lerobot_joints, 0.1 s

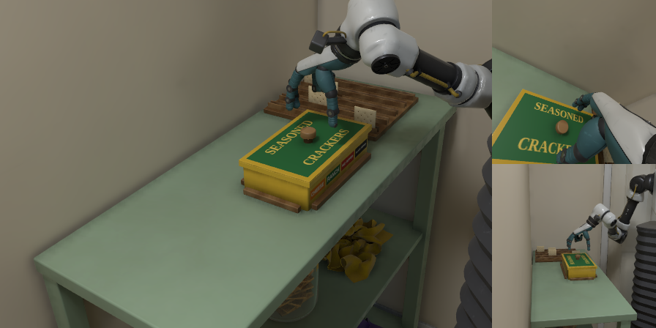R joints -8 22 132 -12 -104 63, 335 -375 131, 5 1 -100, 50 -87 2, 88, tips 15 -4 124, 25 99 125, 7 99 125, -10 41 61, -21 39 55. Torso joints 428. Base. Camera 587 570 589, -11 -86 -50, -99 16 -5
{"j1.pos": -8.0, "j2.pos": 22.1, "j3.pos": 131.6, "j4.pos": -11.9, "j5.pos": -103.9, "j6.pos": 63.0, "grip.pos": 92, "thumb_x.pos": 15.1, "thumb_y.pos": -3.7, "thumb_z.pos": 124.3, "index_x.pos": 24.5, "index_y.pos": 99.5, "index_z.pos": 125.3, "middle_x.pos": 6.6, "middle_y.pos": 99.4, "middle_z.pos": 125.1, "ring_x.pos": -9.6, "ring_y.pos": 41.1, "ring_z.pos": 60.6, "little_x.pos": -21.3, "little_y.pos": 39.4, "little_z.pos": 55.0, "t1.pos": 427.9, "forward.pos": 0.0, "left.pos": 0.0, "turn_left.pos": 0.0}

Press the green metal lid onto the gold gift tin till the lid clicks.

{"j1.pos": -7.8, "j2.pos": 21.1, "j3.pos": 140.4, "j4.pos": -13.4, "j5.pos": -112.7, "j6.pos": 60.0, "grip.pos": 100, "thumb_x.pos": 14.8, "thumb_y.pos": -12.1, "thumb_z.pos": 123.1, "index_x.pos": 23.5, "index_y.pos": 105.5, "index_z.pos": 124.3, "middle_x.pos": 6.5, "middle_y.pos": 107.1, "middle_z.pos": 125.3, "ring_x.pos": -9.6, "ring_y.pos": 40.7, "ring_z.pos": 64.9, "little_x.pos": -21.3, "little_y.pos": 40.4, "little_z.pos": 58.0, "t1.pos": 427.9, "forward.pos": 0.1, "left.pos": 0.0, "turn_left.pos": 0.0}
